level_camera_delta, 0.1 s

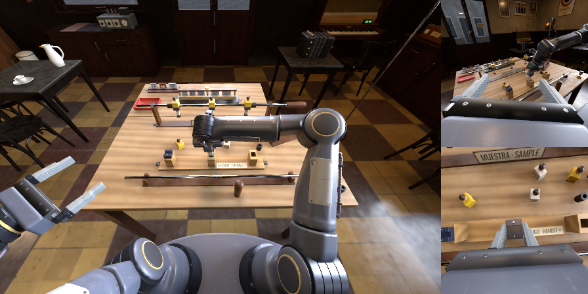R -46 535 454, 1 89 45, 100 -2 1, 33. L -338 343 199, 51 12 85, 84 14 -53, 110. Base. Head 0 50. Camera 675, 0 77 64, 100 0 0

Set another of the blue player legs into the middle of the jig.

R501519498501500501490 L500500500500500500500 B500500500
